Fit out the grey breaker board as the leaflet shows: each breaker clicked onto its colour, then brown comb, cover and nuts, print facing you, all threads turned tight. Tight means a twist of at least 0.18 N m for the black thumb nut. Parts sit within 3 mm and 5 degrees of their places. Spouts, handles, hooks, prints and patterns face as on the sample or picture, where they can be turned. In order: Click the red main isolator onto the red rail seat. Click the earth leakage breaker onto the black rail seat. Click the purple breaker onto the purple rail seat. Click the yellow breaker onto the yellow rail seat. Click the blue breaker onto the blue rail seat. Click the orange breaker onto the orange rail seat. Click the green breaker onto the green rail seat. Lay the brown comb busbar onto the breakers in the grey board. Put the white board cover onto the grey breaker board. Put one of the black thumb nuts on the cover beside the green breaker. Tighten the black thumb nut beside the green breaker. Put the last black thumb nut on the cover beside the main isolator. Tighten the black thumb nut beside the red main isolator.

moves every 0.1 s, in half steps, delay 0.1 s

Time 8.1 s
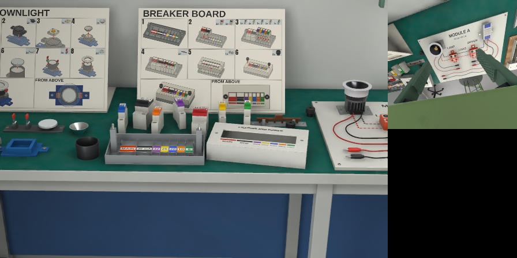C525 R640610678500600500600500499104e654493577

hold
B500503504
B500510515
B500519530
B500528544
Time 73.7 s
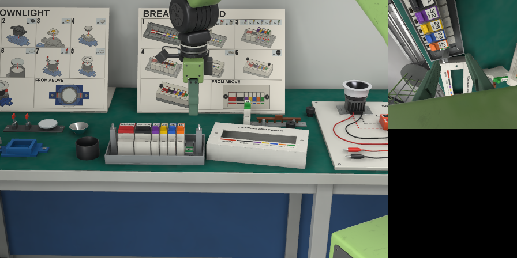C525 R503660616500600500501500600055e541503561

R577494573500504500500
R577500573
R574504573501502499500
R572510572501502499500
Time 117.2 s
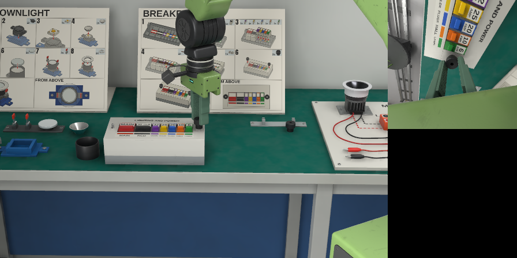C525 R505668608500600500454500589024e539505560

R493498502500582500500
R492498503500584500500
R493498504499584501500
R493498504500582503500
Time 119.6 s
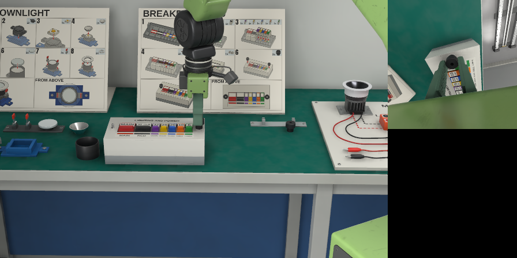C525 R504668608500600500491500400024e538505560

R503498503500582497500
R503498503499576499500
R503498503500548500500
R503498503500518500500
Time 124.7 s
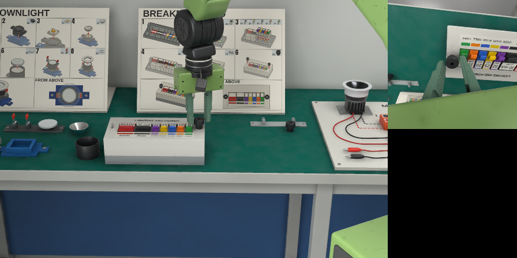C525 R505668609500600499406500466033e539505560

hold
R500500500500522500482
R500500500500544500500
R500500500500564500500
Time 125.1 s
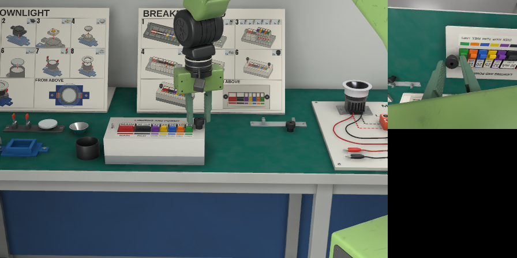C525 R505668609501600499403500475033e538505560

R500500500500576500500
R500500500500582500500
R500500500500582500500
R497498500500582500500
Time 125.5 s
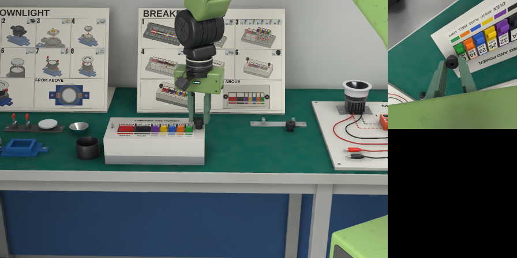C525 R505668609500600499405501531025e539505561

R497498500500582500500
R496498502500584500500
R496498502500584500500
R496498502500582500500
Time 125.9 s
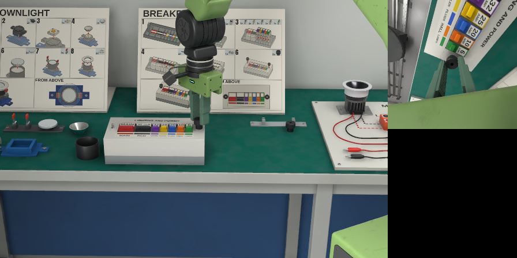C525 R505668608500600499441501581025e539505561

R494498503500582500500
R494498503500582500500
R494498503500582500500
R493498504500582500500
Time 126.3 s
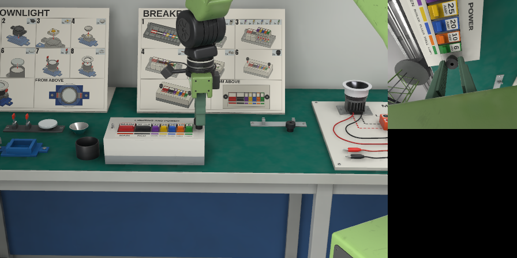C525 R505668608500600499498501600025e539505561

R493498504500582500500
R494498506500582500500
R494498506500584500500
R493498507501584501500
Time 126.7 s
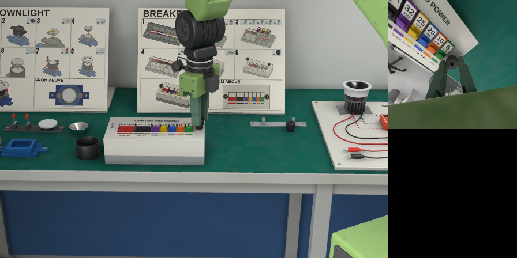C525 R505668608500600499556501583025e539505560

R493498507501582501500
R495498509501582501500
R495498509503582500500
R495498509503582500500
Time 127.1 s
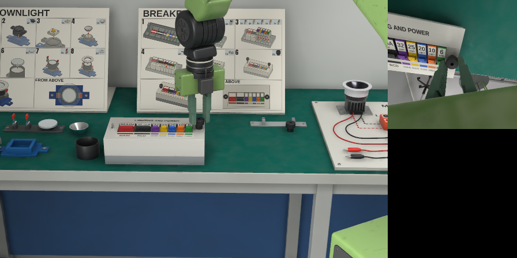C525 R505668608500600499594500534024e539505560

R497498509503582500500
R497498509503584500500
R497498509501584499500
R497498509501582499500
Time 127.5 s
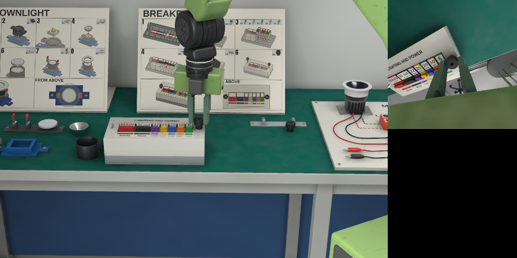C525 R505668608499600499596500473024e539505560

R500498508501582499500
R500498508501582499500
R500498508501582499500
R502498507501582499500
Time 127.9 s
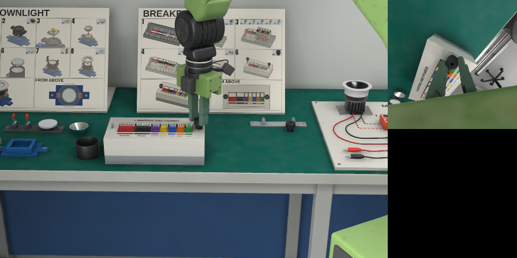C525 R504668608499600500563500422025e539505560

R502498507500582497500
R502498507500582497500
R503498506500584497500
R502498504500584497500
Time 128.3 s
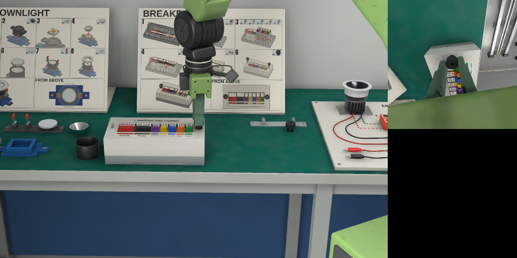C525 R504668608500600500506500400025e538505560

R502498504499582499500
R502496504500582500500
R503496503500576500500
R503496503500548500500
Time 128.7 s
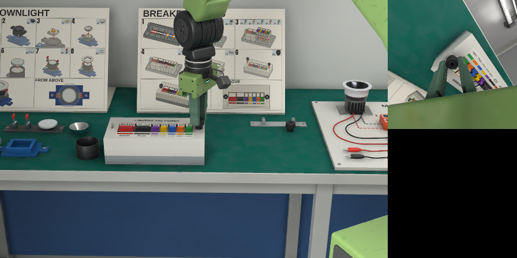C525 R504668608500600500447500415025e538505560

R503496503500518500500
hold
hold
R500500500500500500500
hold
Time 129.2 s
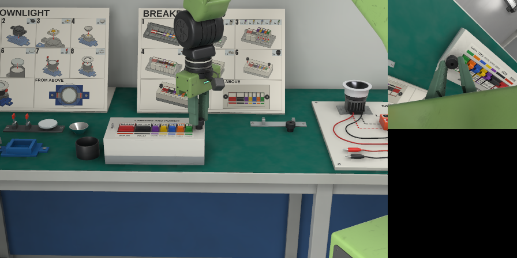C525 R505668608500600500435500424025e538505560

hold
hold
R501498501500478500510
R501498501500456500508
R501498501500440500500
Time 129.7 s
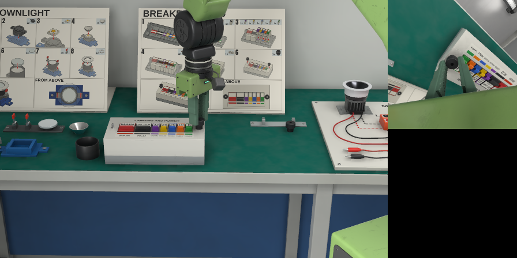C525 R505668608500600500440500420028e538505560

R500498500500428500500
R500500500500422500500
R500500500500422500500
R500500500500422500500
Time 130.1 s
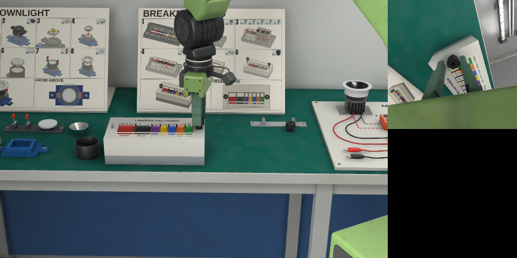C525 R505667609500600500487500401033e539505560

R500500500500422500500
R500500500500422500500
R500500500500422500500
R500500500500422500500
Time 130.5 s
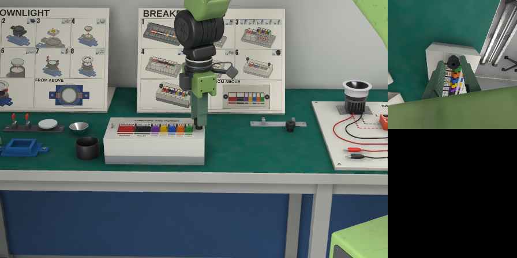C525 R505668609500600500544500410033e539505560

R500500500500422500500
R499500501500422500500
R500500500500422500500
R500500500500422500500
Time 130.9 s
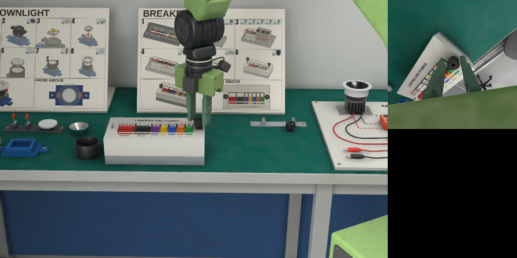C525 R505667609500600500586500449033e539505560

R500500500500422500500
R500500500500422500500
R500500500500422500500
R500500500500422500500
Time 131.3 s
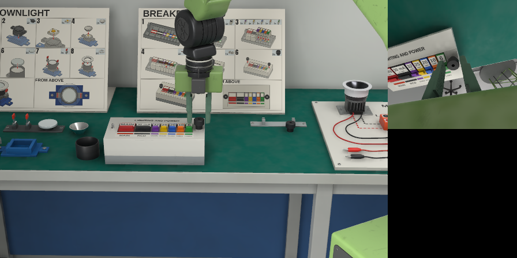C525 R505667609500600500600500505033e539505560

R500500500500422500500
R500500500500422500500
R500500500500422500500
R500500500500422500500
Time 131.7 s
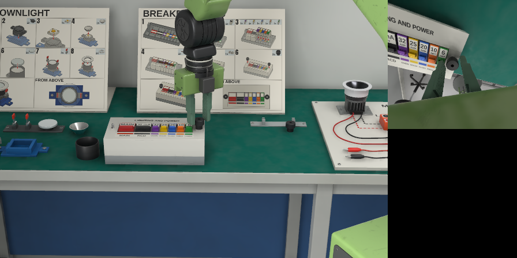C525 R505668609499600500580501559033e539505560

R500500500500426500500
R500500500500454500500
R500500500500484500500
hold
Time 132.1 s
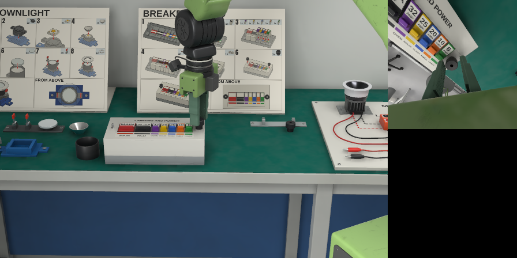C525 R505668609499600500543501590033e539505560

hold
R500500500500520500482
R500500500500542500500
R500500500500560500500
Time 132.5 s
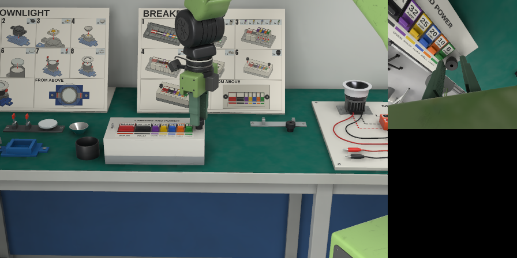C525 R505668609499600500547501588033e539505560

R500498500500572500500
R501498501500578500500
R501498501500580500500
R501498501500580500500
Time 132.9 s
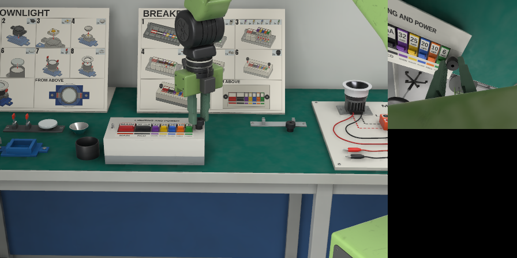C525 R505668609499600500584501554024e539505560

R500498500500580500500
R500498500500580500500
R500498500500580500500
R499498501500580500500
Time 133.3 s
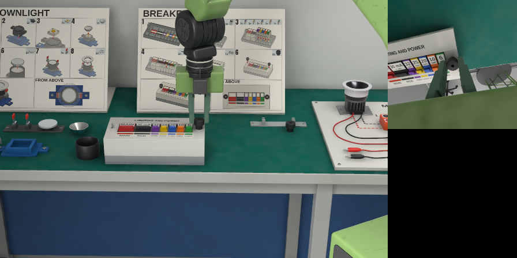C525 R505668609499600500600501497024e539505560

R497498500500578500500
R497498500500566500500
R497498500500556500500
R496498502500548500500
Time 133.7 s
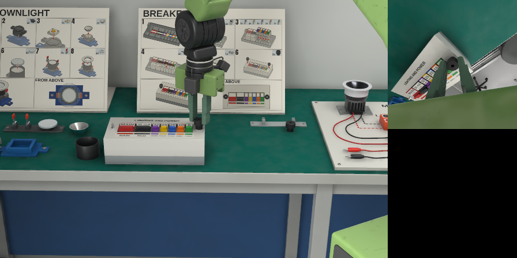C525 R505668609500600500584500445024e539505560

R496498502500542500500
R496498502500538500500
R496498502500538500500
R496498502500540500500
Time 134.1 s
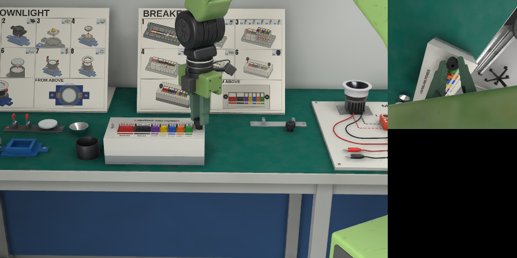C525 R505668608500600500561500421024e539505560

R494498503500540500500
R494498503500540500500
R494498503499540501500
R494498503499540501500
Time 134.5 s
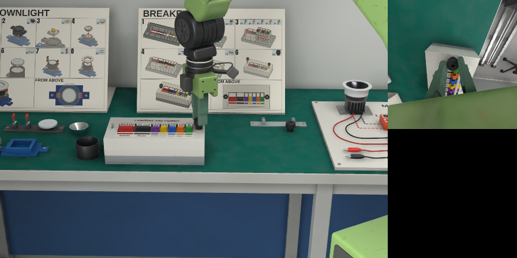C525 R505668608501600500536500407024e538505560

R494498503501540501500
R493498504501530501500
R500500500500488500500
hold
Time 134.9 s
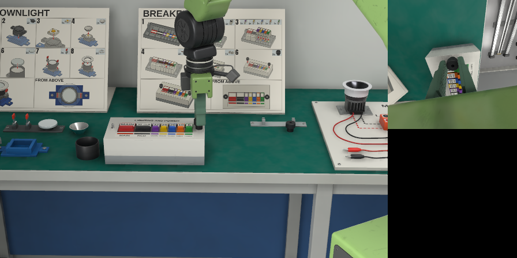C525 R505668608501600500511500401024e538505560

hold
hold
hold
R500500500500514500500
R500500500500532500500
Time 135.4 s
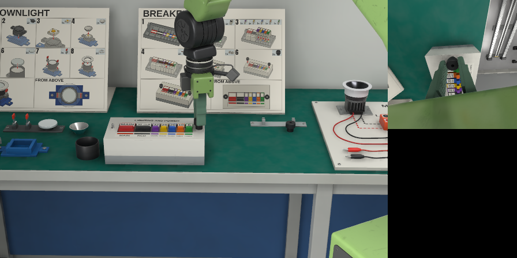C525 R505668608501600500519500402024e538505560

R500500500500542500500
R500500500500538500500
R500500500500524500500
R499500501500512500500
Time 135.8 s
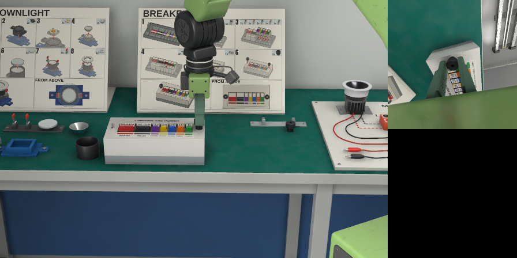C525 R505668608501600500496500400024e539505560

hold
hold
R500500503500504500513
R500498503
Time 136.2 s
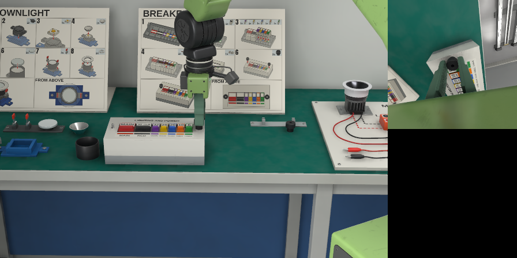C525 R505668608501600500493500400024e538505560

hold
R500496500
R501484499
R503472500500498500500
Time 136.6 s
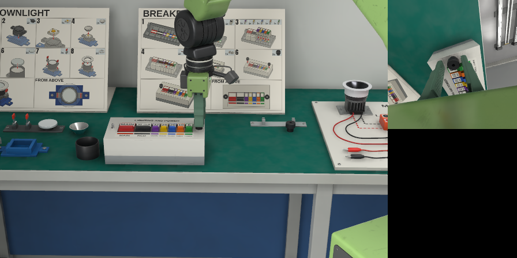C525 R505667608501600500492500400037e539505560

R513462507500486500500
R527458518500470500500
R546464527500450500500
R559476534500436500500
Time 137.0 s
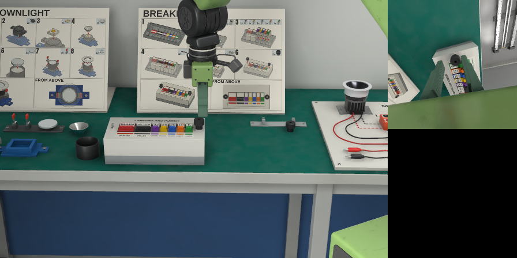C525 R508660610501600500503500400037e543499558

R564490537500432500500
R564496537500432500500
R563502535500430500500
R562508537500430500500
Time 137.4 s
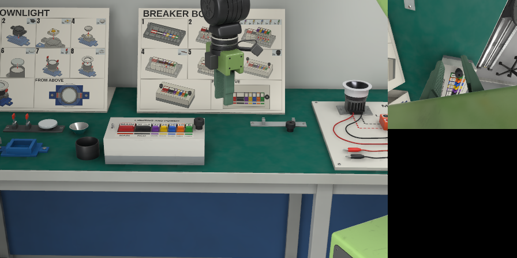C525 R522657617501600500549500413037e553497562

R564512537500430500500
R564514537500430500500
R564516537500430500500
R563518535500430500500
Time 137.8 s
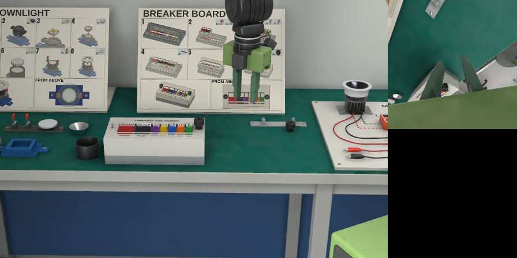C525 R535659625500600500586500450037e562498568

R562522537499430499500
R562526537499430499500
R563528535500430500500
R563530535500430500500
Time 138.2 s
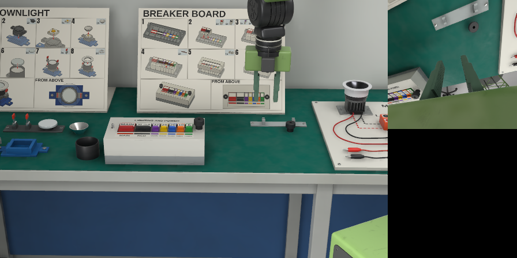C525 R549664633500600500600500500037e571502575

R562536534500434500500
R554544533500440500500
R543544525500452500500
R526544514501472499500
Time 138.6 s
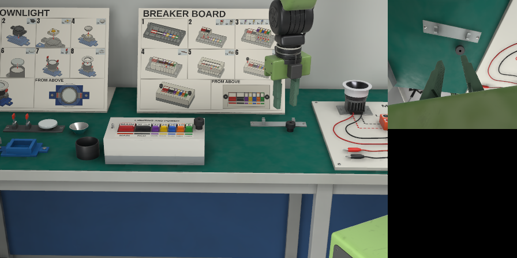C525 R562671640500600499588500547037e579509583

R510534504501488499500
R501520501
R499510501
hold
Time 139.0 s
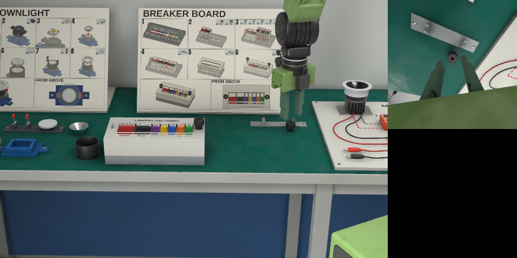C525 R565679642500600500581500558037e580515587

hold
hold
R501508499501500501500
R501518499
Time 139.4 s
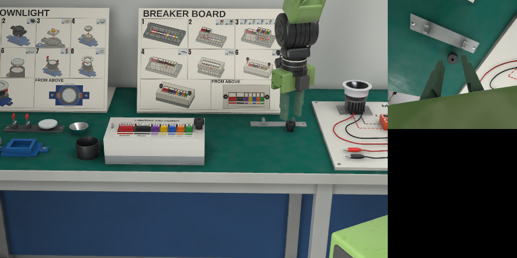C525 R565679642500600500581500558037e580515587

R501526499
R499526499
R499520499
R500514500
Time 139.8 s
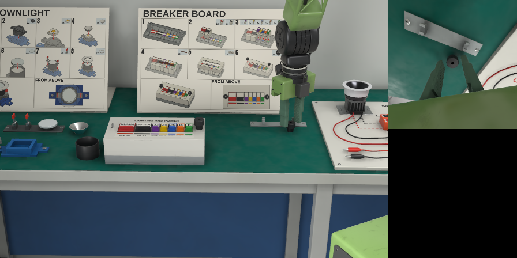C525 R565684642500600500581500558037e580518589

hold
hold
hold
R500500500500500500476
hold
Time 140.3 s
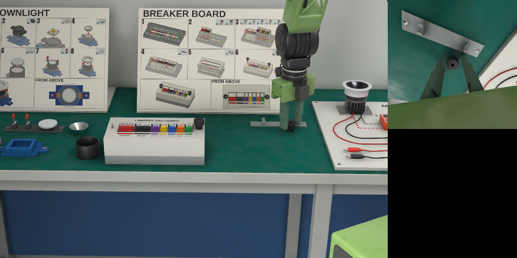C525 R565685642500600500581500558037e580520590

hold
hold
hold
hold
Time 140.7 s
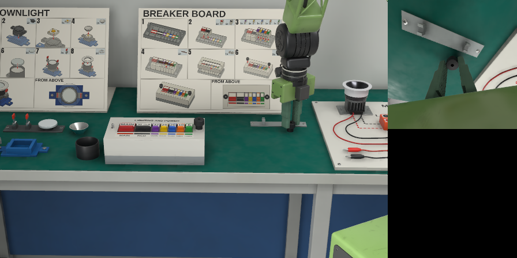C525 R565685642500600500581500558024e580520590

R500498500
R500484500
R496468499500498500500
R481454493500486500500
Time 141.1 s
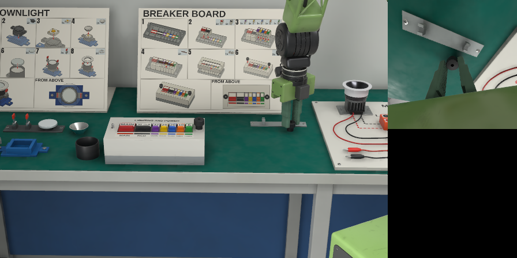C525 R565684642500600500581500558024e580519590

R462448488500470500500
R436448480500450500500
R419452475500436500500
R407460472499430499500
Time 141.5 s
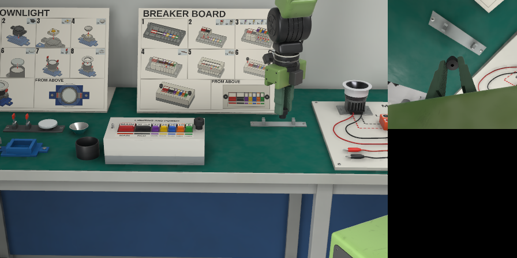C525 R557674640500600501567500574024e575511583

R406464471499428499500
R406472471500426500500
R405476472499426501500
R405476472499428501500
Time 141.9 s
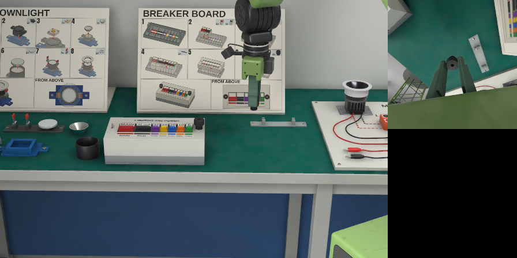C525 R537666633500600500519500598024e563506575

R406478471500428500500
R406482471501426501500
R405484472501426501500
R406486471500428500500
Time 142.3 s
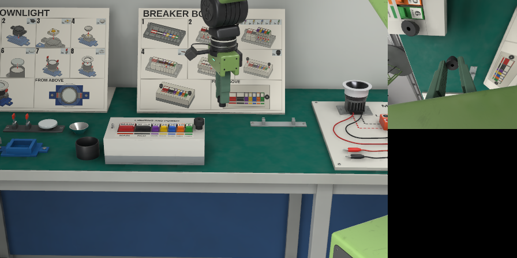C525 R517661627500600500465500594024e550505568

R406486471500428500500
R406488474499426501500
R406490474499426501500
R406492471500428500500
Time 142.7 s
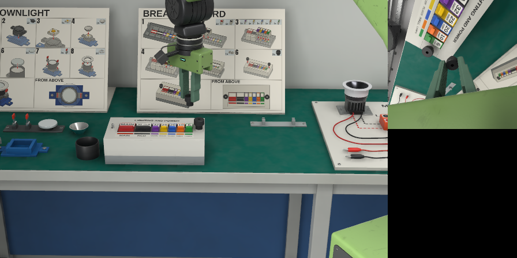C525 R496658621500600500421500561024e539506561

R406494471501428501500
R406496471500426500500
R405498472500426500500
R407502472500428500500
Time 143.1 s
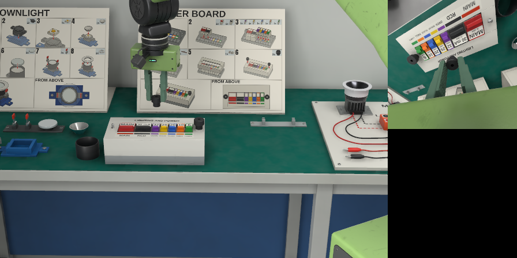C525 R476657615500600500401500511024e527509555

R412506474500432503500
R425512478500442503500
R440520482500454500500
R462524488500470500500
